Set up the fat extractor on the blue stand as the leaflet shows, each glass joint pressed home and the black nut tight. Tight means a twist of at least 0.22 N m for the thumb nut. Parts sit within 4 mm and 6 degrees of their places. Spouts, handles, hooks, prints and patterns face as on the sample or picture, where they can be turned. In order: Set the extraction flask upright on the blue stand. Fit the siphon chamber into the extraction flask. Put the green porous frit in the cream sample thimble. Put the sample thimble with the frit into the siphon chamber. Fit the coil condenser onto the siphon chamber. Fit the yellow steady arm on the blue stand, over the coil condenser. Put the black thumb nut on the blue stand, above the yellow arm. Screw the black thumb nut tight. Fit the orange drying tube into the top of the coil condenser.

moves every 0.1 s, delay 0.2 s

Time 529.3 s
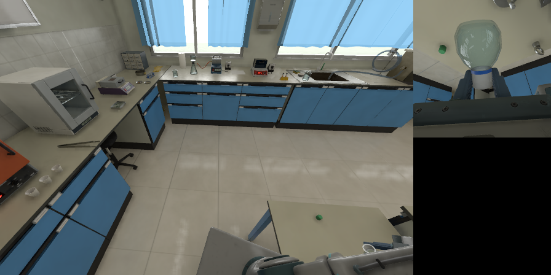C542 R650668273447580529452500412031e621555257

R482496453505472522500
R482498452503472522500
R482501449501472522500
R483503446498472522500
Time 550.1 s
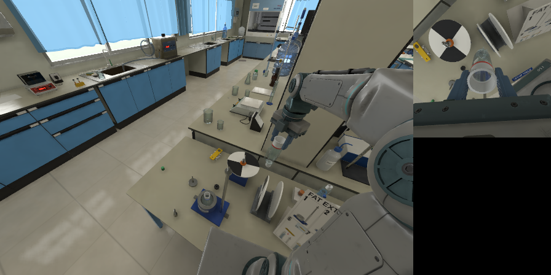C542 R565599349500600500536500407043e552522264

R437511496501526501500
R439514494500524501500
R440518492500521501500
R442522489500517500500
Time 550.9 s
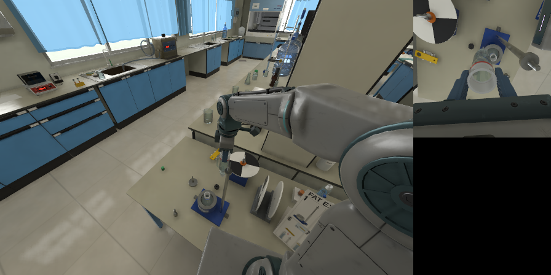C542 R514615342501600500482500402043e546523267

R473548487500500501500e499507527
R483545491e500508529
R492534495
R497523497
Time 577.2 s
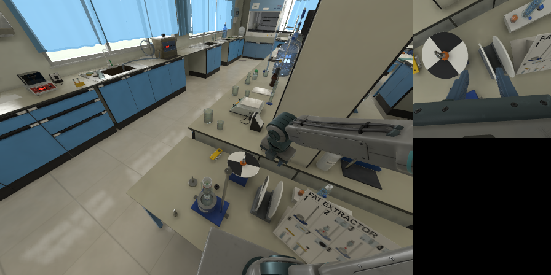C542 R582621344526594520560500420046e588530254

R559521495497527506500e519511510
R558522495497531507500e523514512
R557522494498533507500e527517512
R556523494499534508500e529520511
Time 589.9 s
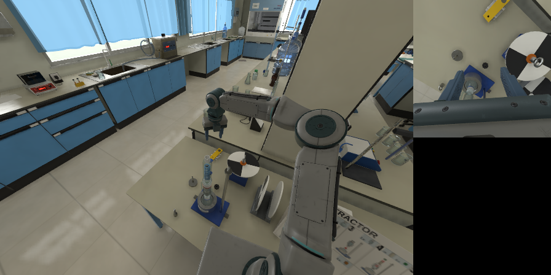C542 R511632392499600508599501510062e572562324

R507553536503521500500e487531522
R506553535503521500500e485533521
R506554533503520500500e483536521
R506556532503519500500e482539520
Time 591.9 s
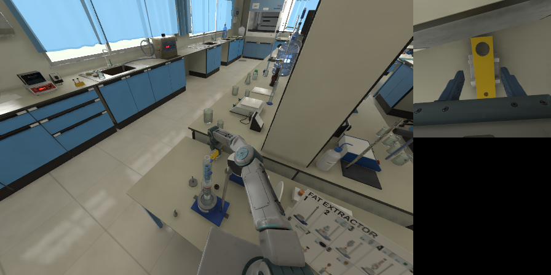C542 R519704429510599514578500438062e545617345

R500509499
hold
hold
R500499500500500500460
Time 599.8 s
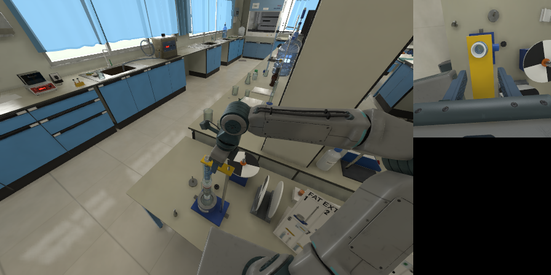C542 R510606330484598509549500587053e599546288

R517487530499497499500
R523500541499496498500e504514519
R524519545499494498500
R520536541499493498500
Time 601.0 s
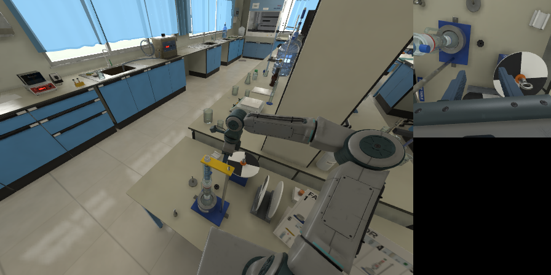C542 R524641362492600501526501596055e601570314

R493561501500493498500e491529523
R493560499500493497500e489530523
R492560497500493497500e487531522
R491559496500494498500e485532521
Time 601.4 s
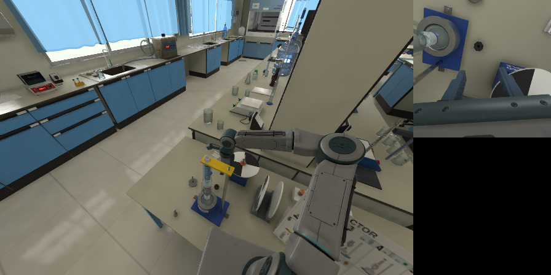C542 R521672363496600500514501599055e597583325

R491554496500495498500e487530518
R492546496500496499500e487527515
R494534496501497499500e490520510
R496522497
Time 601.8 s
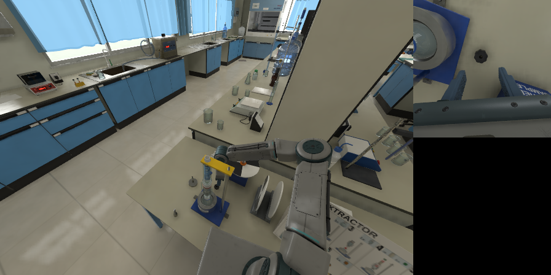C542 R517695361499600499506501600055e591596332

R498510498
hold
hold
hold
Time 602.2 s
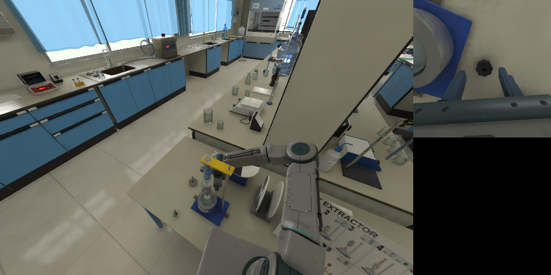C542 R516701360500600500505500600055e589599334

hold
R501504502
R501510503
R501516503
R501517502
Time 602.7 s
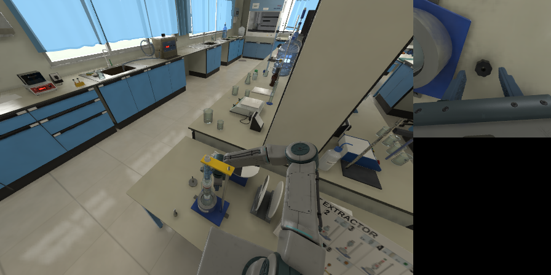C542 R516703361499600500505500600055e589601335

R500514501
R500509500
R500504499
hold
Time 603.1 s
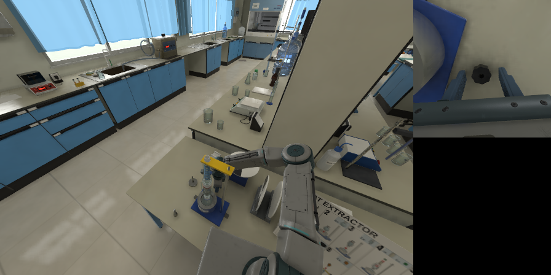C542 R516709361500600500505500600055e588604336

R500500500
R500500500500500500460
R500500500500500500460
R500500500500500500460
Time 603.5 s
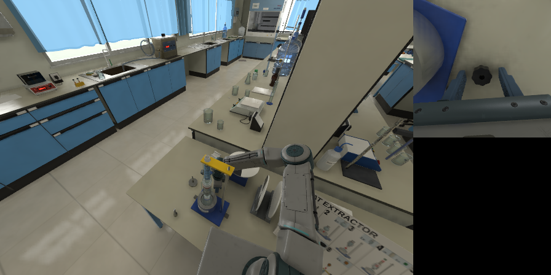C542 R516709361500600500505500600030e588604336

hold
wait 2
R500491500e504498498
R501480500500498500500
R502467501500494500500
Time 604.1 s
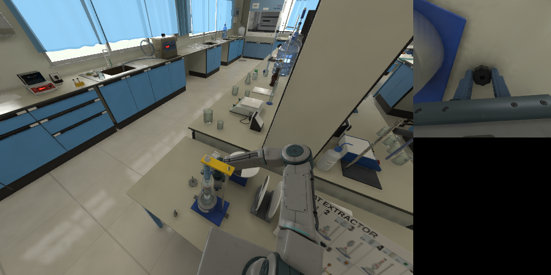C542 R516708361499600500505500600030e588604335

R501455503500490500500e506473491
R501445503499486500500e508470488
R502440501499483500500e508468486
R503438500500481499500e507467485
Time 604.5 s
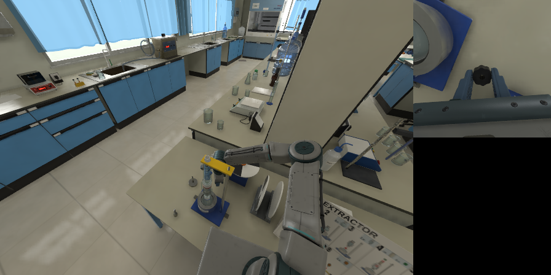C542 R517690362499600500491500600030e591593332

R502438499500479499500e508470484
R502438498500478500500e507473484
R502438496500478500500e507475483
R502438493500477500500e506477483
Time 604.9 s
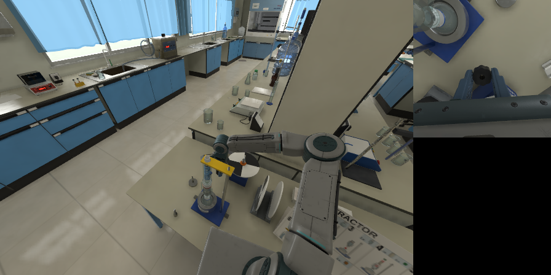C542 R518660362499600500457499590030e595580325

R502438492499476500500e505480484
R502439490499476499500e504481485
R502440486500476499500e503482486
R502441483500476500500e504484486
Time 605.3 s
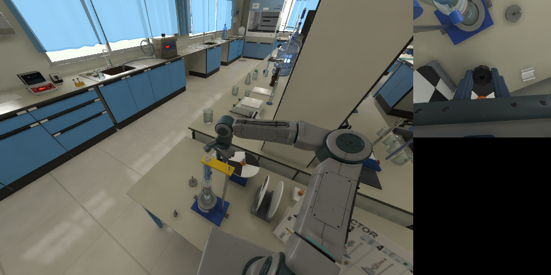C542 R519636358499600500432500573030e597571317

R502442479500477500500e503485486
R502444474500478500500e503486486
R501447468499479500500e503487486
R502454460499480499500e503478476
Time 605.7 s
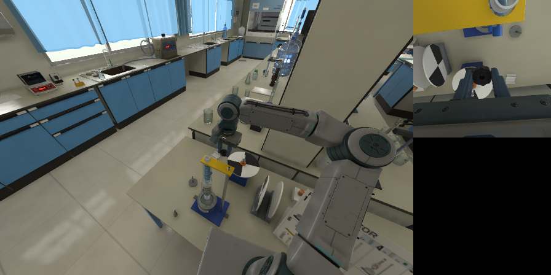C542 R520608348499600501409499541030e599564311

R501463454500481499500e504474469
R500478450500484500500e506476465
R500492454499488500500e509486473
R501502466499492500500e508496486
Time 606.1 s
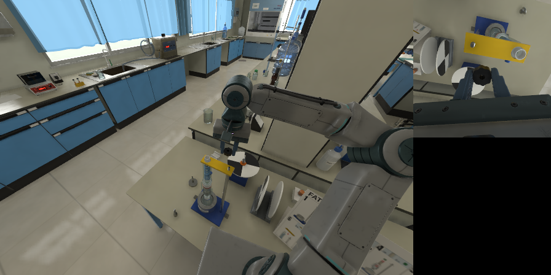C542 R520594328500600501401499516030e601554299

R500506479499495500500
R500505491
hold
R500501500
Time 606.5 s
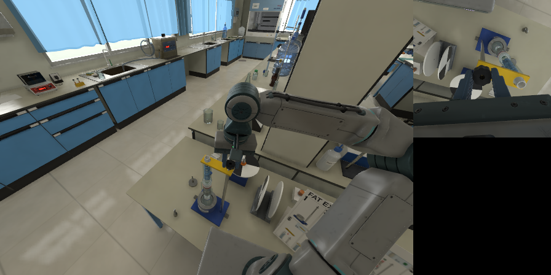C542 R521596320500600500400500510030e603553295

hold
R500501501
R500505506
R500510511
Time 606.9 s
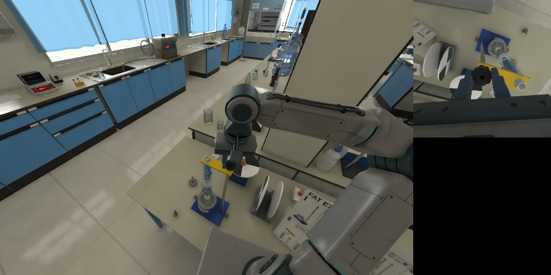C542 R521596320500600500401500510030e603553295

R501514510
R501516506
R500513502
R500514502
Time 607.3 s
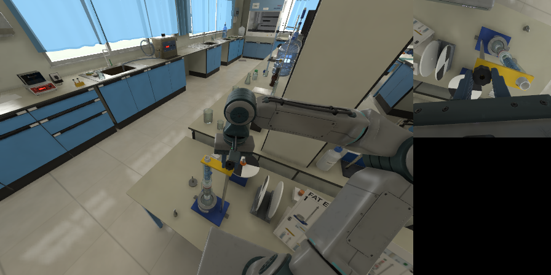C542 R521601324499600500401499510030e603555297

hold
hold
R500510502
R500505502
R500502502
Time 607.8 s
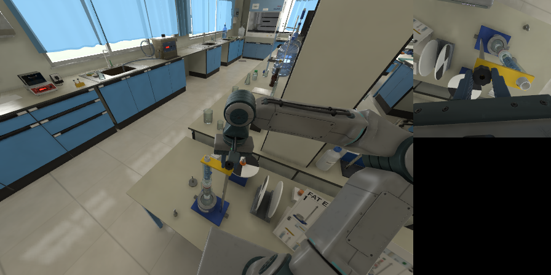C542 R521601324499600500401499510030e603555298

R500500502
R500497500
R500497499
hold
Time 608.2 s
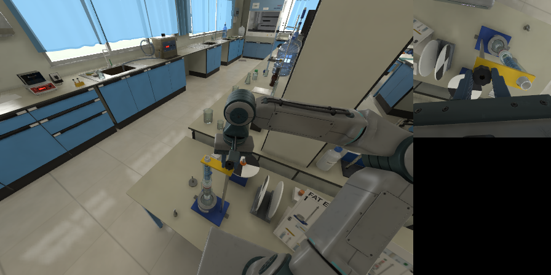C542 R521600324500600500401500510030e603555297

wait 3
R501501501
R501502501
R500503500
R500504500
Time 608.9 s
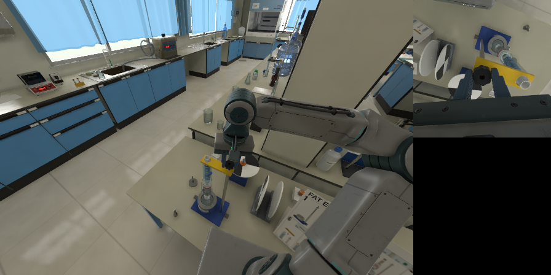C542 R521601324500600500401500510030e603555297

R500505500
R500505500
R500505500
R500504500
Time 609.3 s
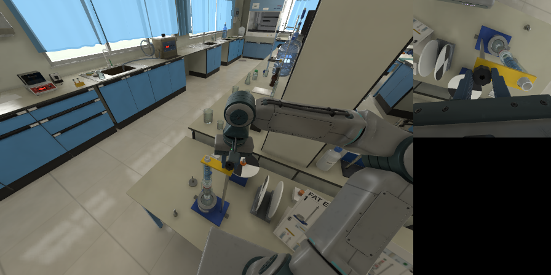C542 R521603324500600500401500510030e604556297

R500503500
R500500500
hold
hold
hold
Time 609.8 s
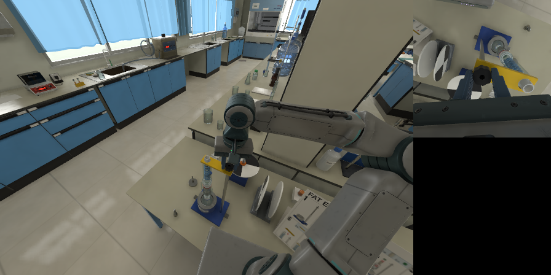C542 R521603324499600500401499510030e604556297

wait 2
R500500500500512500504
R500500500500527500500
R500500500500541499500
R500500500500551500500
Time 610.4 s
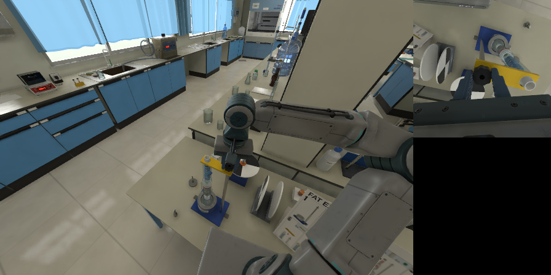C542 R521603324499600500404499529030e603553294

R500500500500555500500
R500500501500556499500
R500501501500556500500
R500501501500556500500
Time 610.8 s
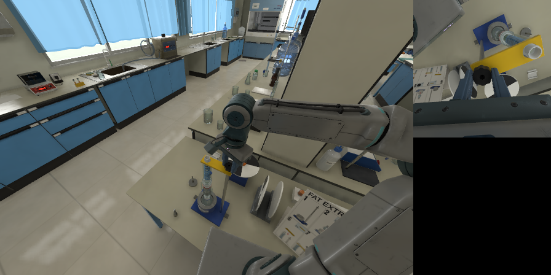C542 R521603324499600500453500588030e596539279

R500501501500556500500
R500501501500556500500
R500501501500556500500e467482472
R500501501500556500500
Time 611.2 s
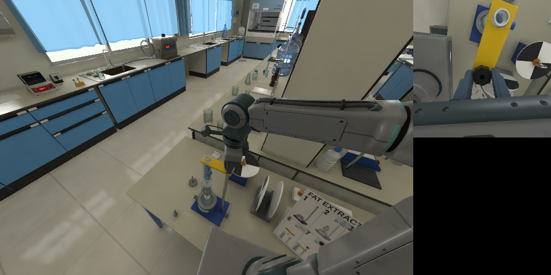C542 R521603324499600500534500594030e584530265

R500501501500556500500
R500502501500556500500
R500502501500556500500e478493486
R500502501500556500500
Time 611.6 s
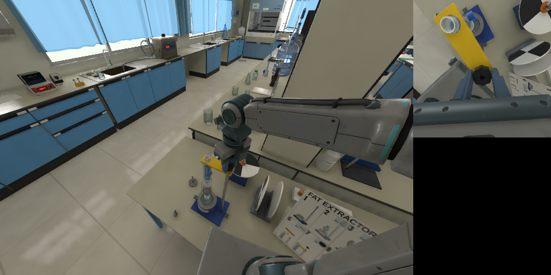C542 R521603324500600500593500538030e573525257

R500502501500557500500e493498496
R500502501500556500500e501500500
R500502501500556500500e502501501
R500502501501556500500
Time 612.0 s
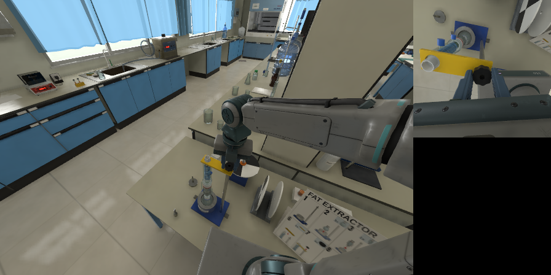C542 R521603324500600500585500447030e568524254

R500502501501556500500e499500498
R500502501501556500500e502500501
R500502501501556500500e503500501
R500502501501556500500
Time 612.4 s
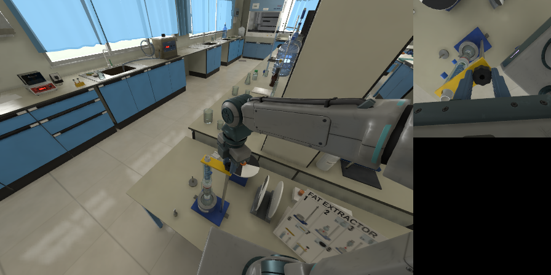C542 R521603324500600500518500402030e568524254

R500502501501556500500
R500502501501554500500
R500502501500546499500
R500502501500534499500
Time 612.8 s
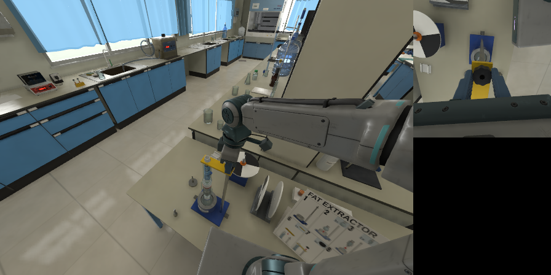C542 R521603324499600500441499419030e565523252

R500502501501519500500
hold
hold
hold
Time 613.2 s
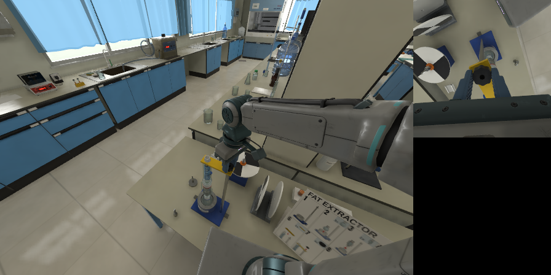C542 R521603324499600499423499436030e564523252

R500500501500500500500
hold
hold
hold
R500500501500500500500
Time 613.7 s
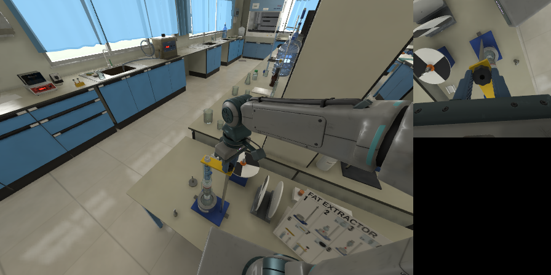C542 R521603324499600499422499437030e564523252

hold
hold
hold
R500501501501483500510
R500502501501467500508
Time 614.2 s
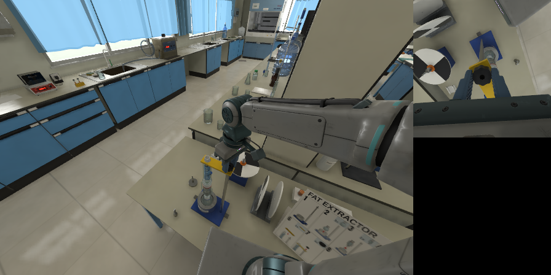C542 R521603324499600499422499438030e564523252

R500502500500455500500
R500500499500447500500e511502506
R500499499500443500500
R500499500500442500500
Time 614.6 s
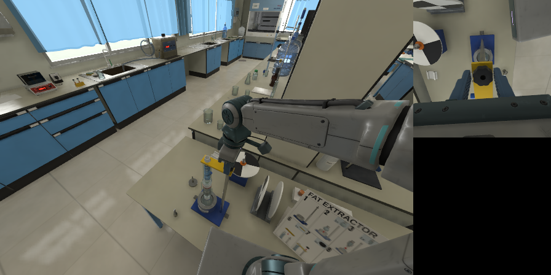C542 R521604324499600500483500401038e568524254

R500499500500442500500
R500500500500443500500
R500500500500443500500e525510517
R501500500500443500500
